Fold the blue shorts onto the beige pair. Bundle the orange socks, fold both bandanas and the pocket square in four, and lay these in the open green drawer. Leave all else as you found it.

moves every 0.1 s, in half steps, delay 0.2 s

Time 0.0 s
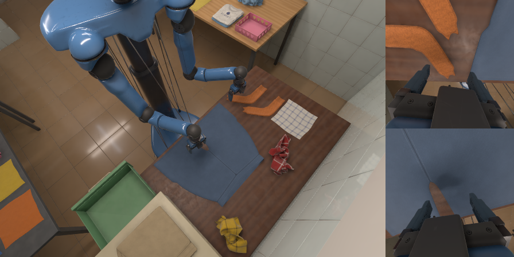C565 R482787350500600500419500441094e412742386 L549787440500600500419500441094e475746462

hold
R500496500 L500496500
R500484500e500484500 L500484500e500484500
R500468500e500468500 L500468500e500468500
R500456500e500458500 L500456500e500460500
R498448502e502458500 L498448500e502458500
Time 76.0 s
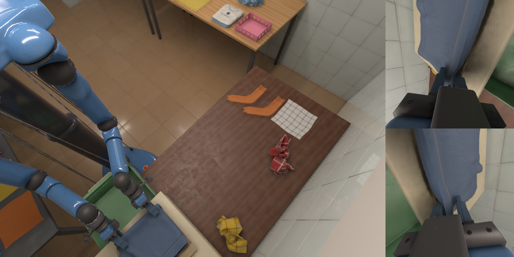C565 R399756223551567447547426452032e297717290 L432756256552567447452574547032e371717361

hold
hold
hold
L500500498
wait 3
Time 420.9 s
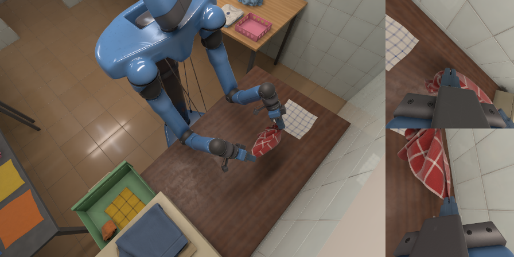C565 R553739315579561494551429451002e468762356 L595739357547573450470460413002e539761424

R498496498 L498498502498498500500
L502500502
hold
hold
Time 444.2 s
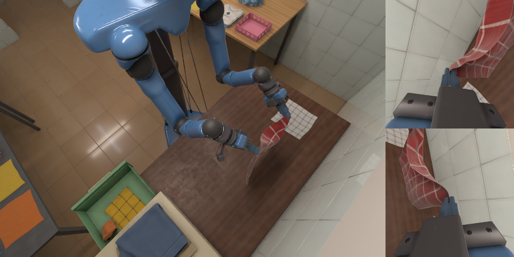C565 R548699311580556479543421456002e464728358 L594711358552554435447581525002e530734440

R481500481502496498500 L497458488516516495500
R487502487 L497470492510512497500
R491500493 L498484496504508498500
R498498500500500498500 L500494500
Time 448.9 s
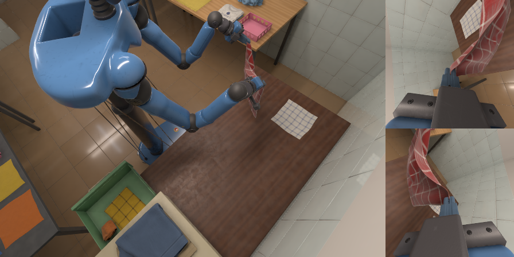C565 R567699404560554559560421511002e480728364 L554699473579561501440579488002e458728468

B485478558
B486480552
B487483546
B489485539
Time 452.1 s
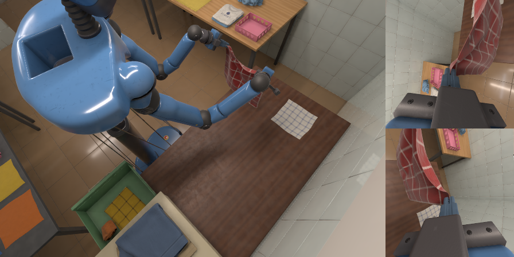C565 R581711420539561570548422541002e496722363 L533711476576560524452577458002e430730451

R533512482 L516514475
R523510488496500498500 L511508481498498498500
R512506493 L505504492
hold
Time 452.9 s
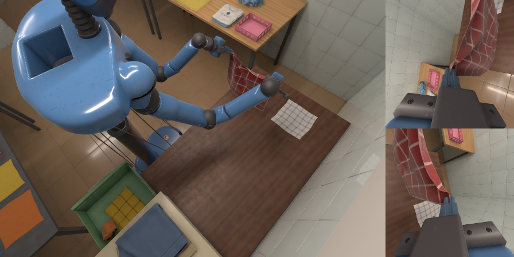C565 R590715415539563567546424545002e500719362 L537715469577559523454577455002e430731448

hold
R498498502
hold
hold
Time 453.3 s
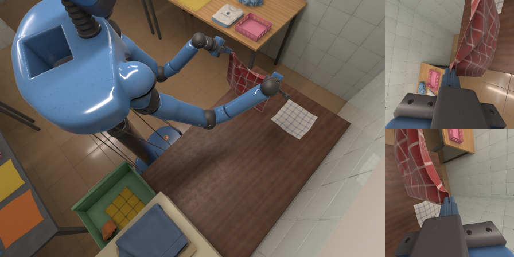C565 R590715415539563567546424545002e500719362 L537715469577559523454577455002e430731448

hold
hold
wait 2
R500500500
hold
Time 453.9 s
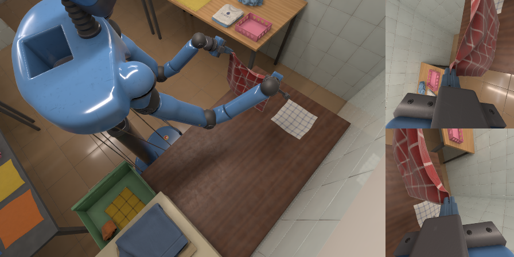C565 R590715416539563567546424545002e500719362 L537715469577559523454577455002e430731448

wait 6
R506504494502498500500 L500508498500498502500
R511508487 L502518498502496502500
R513510485502498502500 L504522498502496502500
R513510485 L502520498502496502500
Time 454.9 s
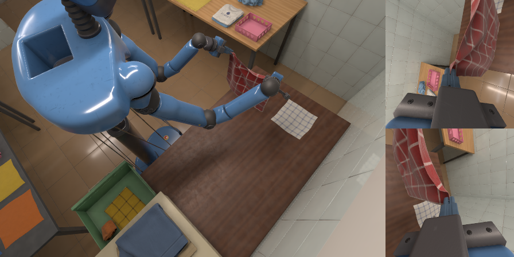C565 R591716415538563568545423545002e500719361 L537716469576560524454576455002e430731448

R513510485500498502500 L502520498502496504500
R511510487502498502500 L502518498502496504500
R507506491502498500500 L500510498
hold
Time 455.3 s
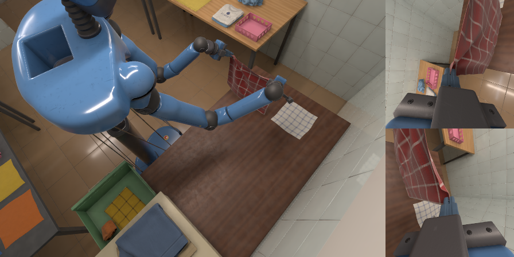C565 R594718412536562569546423545002e502717359 L538721468574561528454576455002e429731447

L500500500
hold
hold
hold
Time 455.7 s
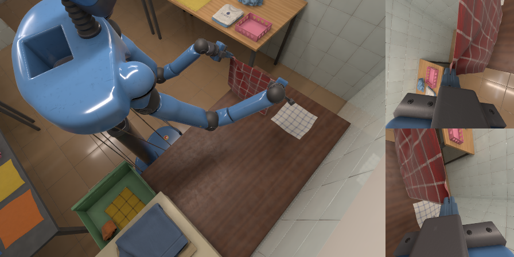C565 R594719411536562570546423545002e502717359 L538722468574561528454576455002e429731447

hold
hold
hold
hold
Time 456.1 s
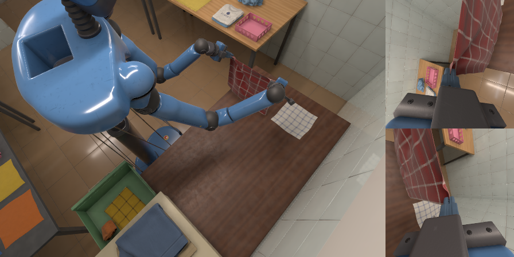C565 R594719411536562570546423545002e502717359 L538722468574561528454576455002e429731447

hold
R492504495496500502500 L492504495498498500500
R483510487494500504500 L483510487498498502500
R474514478494500504500 L474516476496498504500
R468518470494500504500 L468518468494500506500
R466516466494498504500 L465516464494500504500
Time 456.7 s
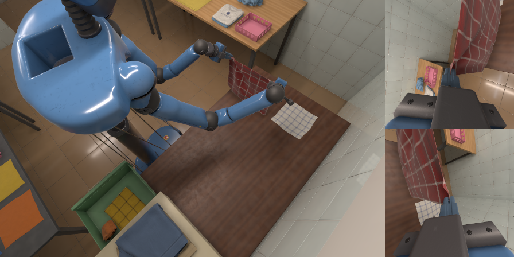C565 R592720409535564568547425546002e500719358 L536724466573563528453575454002e427733446

R465514464494498504500 L466514466496500504500
R466514466496500504500 L466514466496500504500
R466516466496500504500 L466516466496500504500
R466516466494500506500 L466518466494500504500
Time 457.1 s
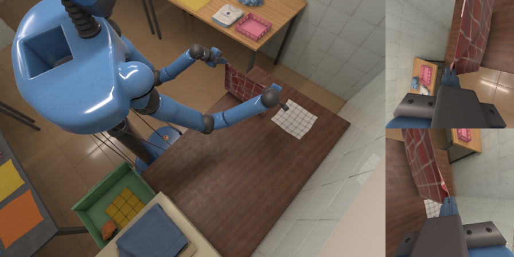C565 R584724402533568566549428549002e495723355 L528727459570566526451572451002e421735444

R466518466494500506500 L466518466492500507500
R466522466492500507500 L468522466490500507500
R466522468491498509500 L468524466490502507500
R468526468491498509500 L468526468490502507500
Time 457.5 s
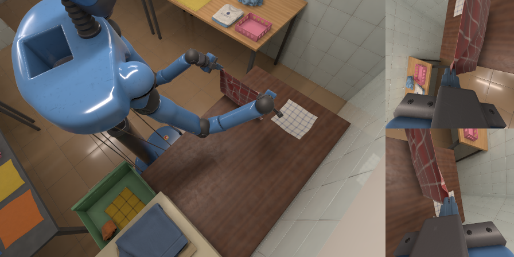C565 R577728394530572563552432552002e490727353 L521731451568570523448568448002e415737442

R470528468493500509500 L470528470490502507500
R468528470493500509500 L470530470490502507500
R468528470492500507500 L468530470492502507500
R470530470492500507500 L470528470492502505500
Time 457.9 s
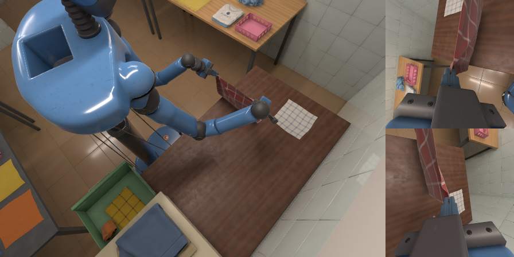C565 R570734387525577559556439556002e486729351 L514737444565574517444561444002e409739442

R472530470494500506500 L470530470490502505500
R472532472494500506500 L470532470490502505500
R472532472492500507500 L472532472490502505500
R472534474492500507500 L474534474490502503500
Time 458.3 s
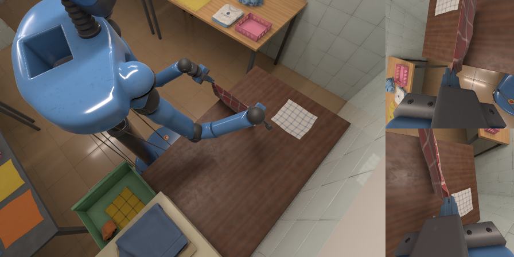C565 R563740381521581555559444559002e480732349 L507744438562578511441556441002e402740442

R472534474494500506500 L474534474492502503500
R472534474494500506500 L474536474492502503500
R474534474494500504500 L474536476492502503500
R474536476494500504500 L474536476492502503500
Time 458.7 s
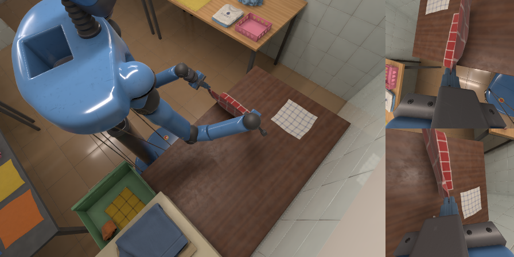C565 R557748375518584551562450561002e475735348 L501752432560580506439550439002e395741443

R476536476494500504500 L474536476492502503500
R476536476494500506500 L474536476494502502500
R474536476 L474536474494502502500
R474536476496500504500 L474536476492502503500
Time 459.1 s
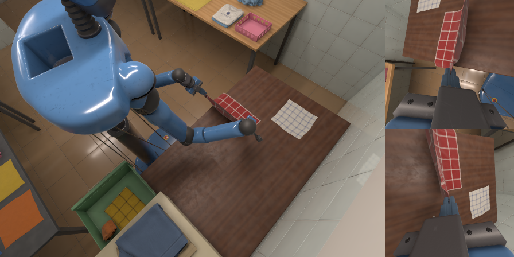C565 R552756369515587548563455563002e469736347 L496760426559581500437546437002e388741444

R476534476494500504500 L476536476494502502500
R481528479 L481528481496502502500
R487520487498500502500 L485520487496502502500
R491512493498500502500 L493510492
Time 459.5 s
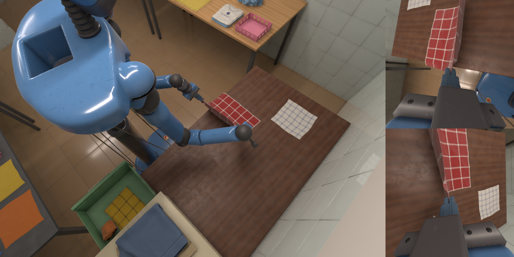C565 R546763364512588545565459564002e464738347 L491768421557582496436542436002e383741446

hold
hold
hold
hold
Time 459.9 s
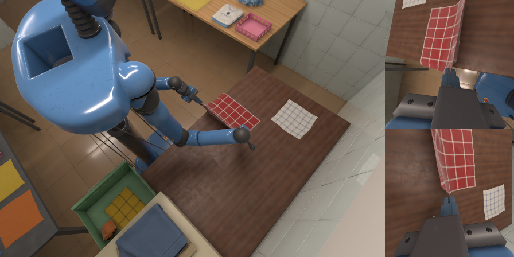C565 R545766363511589544565460565002e463738347 L489770420557582495435541436002e382741446

hold
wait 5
R507500508 L505500508
R515500515 L513500515
R521502521 L522500523502498502500
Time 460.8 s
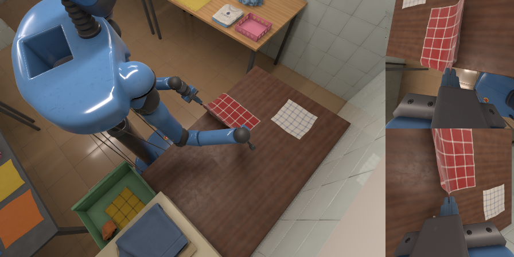C565 R545766363511589544565460565002e464738347 L489770420557582495435541436002e382741446

R528504526 L528502528
R532504530 L528504530502498504500
R530506530 L528504532
R528508528502502500500 L528504532502498502500
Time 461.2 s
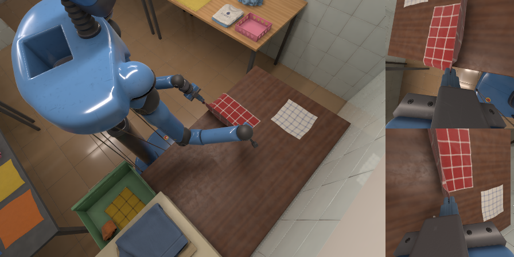C565 R550766368511589544565460565002e469737348 L494770425556583496435541436002e387741444

R528508528 L528502532502498502500
R530510528 L528504530502498502500
R530510528500500498500 L528506530504498502500
R528512528 L528508530504498504500
